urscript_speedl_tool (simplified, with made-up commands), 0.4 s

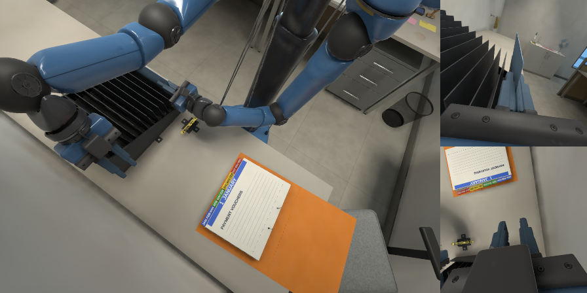R -168 450 124, 43 86 -27, -55 1 -84, 22. L -141 582 469, -82 5 57, 55 -17 82, 4. Base. Camera 760, 10 92 37, 99 -11 0

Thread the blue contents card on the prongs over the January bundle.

right: speedl(in_tool([0.000, 0.000, 0.000, 0.00, 0.00, 0.00]), a=5)
right: rq_move(194)
left: speedl(in_tool([0.098, 0.009, -0.005, 0.00, 0.00, 0.00]), a=5)
left: rq_move(254)
set_base([0.000, 0.000, 0.000])
